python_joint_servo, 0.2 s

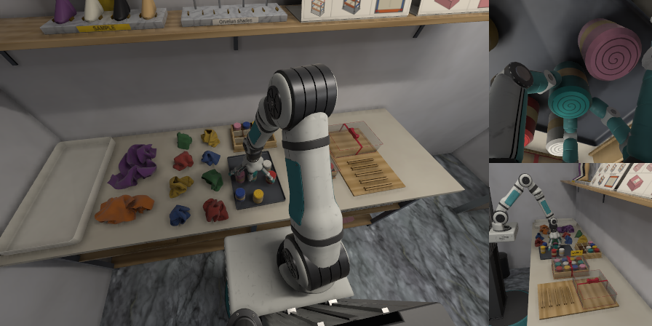R joints -8 32 122 -8 21 36, 515 52 64, 10 -4 -99, 93 -34 10, 46, tips 0 -30 146, 110 -36 131, 18 25 146, -19 26 146, -109 -35 132. Torso joints 737. Base. Camera 15 176 853, 58 -9 -81, -16 -99 0
arm.servo_j([-0.140, 0.562, 2.125, -0.140, 0.364, 0.621])
arm.gripper.move(0.046)
arm.move_thumb(0.000, -0.030, 0.146)
arm.move_index(0.110, -0.036, 0.131)
arm.move_middle(0.018, 0.025, 0.146)
arm.move_ring(-0.019, 0.026, 0.146)
arm.move_little(-0.109, -0.035, 0.132)
torso.move(0.737)
base.move(0.000, 0.000, 0.000)

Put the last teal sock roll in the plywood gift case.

arm.servo_j([-0.140, 0.499, 2.136, -0.123, 0.415, 0.603])
arm.gripper.move(0.030)
arm.move_thumb(0.000, -0.020, 0.142)
arm.move_index(0.104, -0.034, 0.136)
arm.move_middle(0.012, 0.017, 0.142)
arm.move_ring(-0.013, 0.019, 0.142)
arm.move_little(-0.103, -0.033, 0.137)
